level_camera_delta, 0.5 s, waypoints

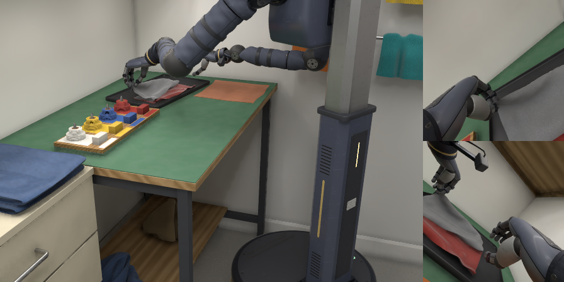R -87 509 2035, -58 76 31, -72 -65 24, 33, tips 15 23 125, 21 70 125, 4 71 126, -12 71 122, -27 73 109. L -300 527 1875, -25 96 11, 88 27 -38, 0, tips 15 -43 122, 21 -57 125, 4 -55 124, -13 -53 122, -28 -54 109. Base. Camera 596, 0 38 93, 100 0 0

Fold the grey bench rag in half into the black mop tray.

R501500500500501500501t500500500i500500500m500500500r500500500l500500500 L506498499500500499500t501493497i499506498m500501499r500499500l501500500 B500500500
